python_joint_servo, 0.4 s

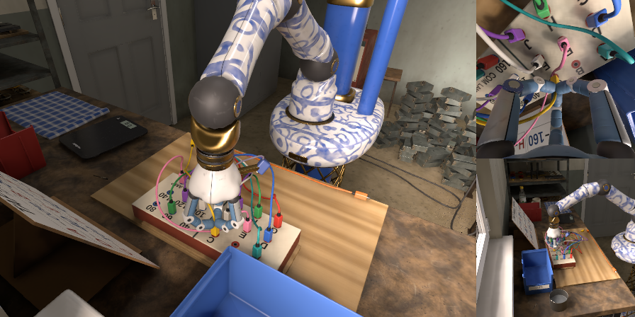R joints 8 49 20 68 -17 66 -12, 638 28 83, 0 -1 -100, 91 42 -1, 2, tips 0 -8 133, 6 4 131, -9 7 133. Torso joints 576. Base. Camera 968 264 521, -71 -41 -58, -52 85 3
arm.servo_j([0.143, 0.847, 0.356, 1.190, -0.301, 1.156, -0.211])
arm.gripper.move(0.002)
arm.move_thumb(0.000, -0.008, 0.133)
arm.move_index(0.006, 0.004, 0.131)
arm.move_middle(-0.009, 0.007, 0.133)
torso.move(0.576)
base.move(0.000, 0.000, 0.000)

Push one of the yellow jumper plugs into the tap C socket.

arm.servo_j([0.137, 0.871, 0.387, 1.099, -0.332, 1.262, -0.201])
arm.gripper.move(0.000)
arm.move_thumb(0.000, 0.005, 0.123)
arm.move_index(-0.007, -0.004, 0.119)
arm.move_middle(0.007, -0.004, 0.119)
